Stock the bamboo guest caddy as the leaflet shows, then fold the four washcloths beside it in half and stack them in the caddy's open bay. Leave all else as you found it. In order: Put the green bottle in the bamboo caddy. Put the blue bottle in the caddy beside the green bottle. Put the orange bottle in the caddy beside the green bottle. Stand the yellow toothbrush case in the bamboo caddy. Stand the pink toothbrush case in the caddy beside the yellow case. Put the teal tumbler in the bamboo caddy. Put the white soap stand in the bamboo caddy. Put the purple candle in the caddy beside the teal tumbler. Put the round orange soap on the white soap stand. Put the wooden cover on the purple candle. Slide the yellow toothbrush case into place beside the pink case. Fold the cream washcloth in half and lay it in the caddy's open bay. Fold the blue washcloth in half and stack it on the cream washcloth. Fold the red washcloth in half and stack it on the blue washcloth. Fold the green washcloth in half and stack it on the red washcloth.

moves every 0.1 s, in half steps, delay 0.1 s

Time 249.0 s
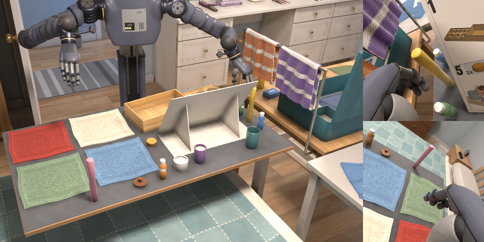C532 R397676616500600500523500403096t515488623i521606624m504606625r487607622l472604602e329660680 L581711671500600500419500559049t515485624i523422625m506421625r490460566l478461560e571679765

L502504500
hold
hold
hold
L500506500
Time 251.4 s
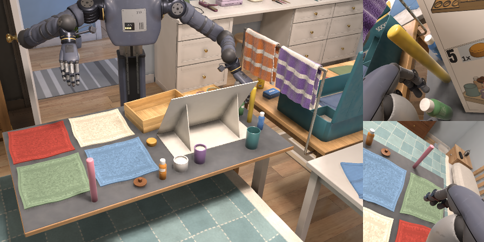C532 R397676616500600500523500403096t515488623i521606624m504606625r487607622l472604602e329660680 L583727671500600500419500558040t515480624i523426625m506426625r490460566l478461560e568685766

Lt500496500i500505500m500505500
Li500505500m500505500
Lt500496500i500505500m500505500
Lt500496500i500505500m500505500
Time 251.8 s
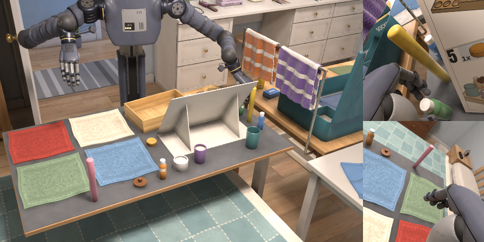C532 R397676616500600500523500403096t515488623i521606624m504606625r487607622l472604602e329660680 L583727671500600500419500558030t515476624i523432625m506431625r490460566l478461560e568685766

Lt500496500i500505500m500505500
Lt500496500i500505500m501505500
Lt500496500i500505500m501505500
Lt500495500i500505500m500505500
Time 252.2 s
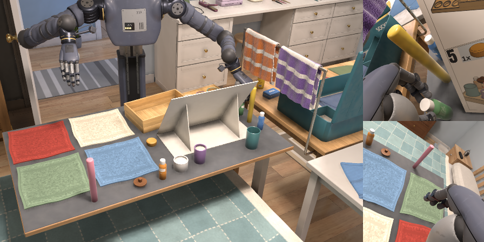C532 R397676616500600500523500403096t515488623i521606624m504606625r487607622l472604602e329660680 L583727671500600500419500558019t515472624i523438626m506437625r490460566l478461560e568685766

Lt500495500i500506500m500505500
Lt500498499i500501499m500501499
Lt500491497i499504498m500504498r500500499l501500498
Lt501483494i499507497m499507496r500500497l501500497
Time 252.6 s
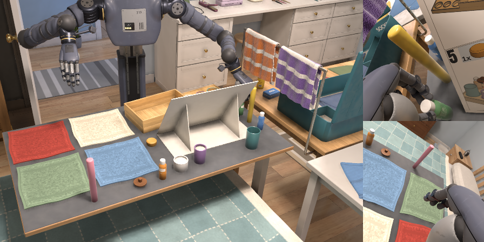C532 R397676616500600500523500403096t515488623i521606624m504606625r487607622l472604602e329660680 L583727671500600500419500558016t515471625i524441626m507440626r490460566l478461560e568685766

Lt502479493i498509497m499509496
Lt502481494r500500497l501500497
Li498510497m500510496r500500497
Ll501500498
